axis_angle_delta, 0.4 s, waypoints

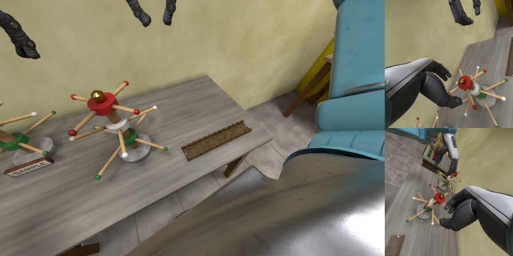R 431 -145 523, 0 0 -100, 53 85 0, 24, tips 15 27 124, 21 67 125, 4 67 126. L 450 98 492, 11 -3 -99, -76 64 -10, 60, tips 15 -9 124, 21 -85 126, 4 -84 125. Base. Head -32 53. Camera 134 -39 588, 51 -32 -80, -53 -85 0

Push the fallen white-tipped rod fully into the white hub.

right position: 0.0 0.0 0.0; rotation: -0.11 0.24 -0.96 0.6; gripper: 2.5; thumb: 0.0 0.0 0.0; index: 0.0 0.0 0.0; middle: 0.0 0.0 0.0
left position: -2.0 5.3 3.0; rotation: 0.25 0.75 -0.61 7.9; gripper: 6.1; thumb: 0.0 0.0 0.0; index: 0.0 0.0 0.0; middle: -0.1 -0.1 0.1
base: 0.0 0.0 0.0
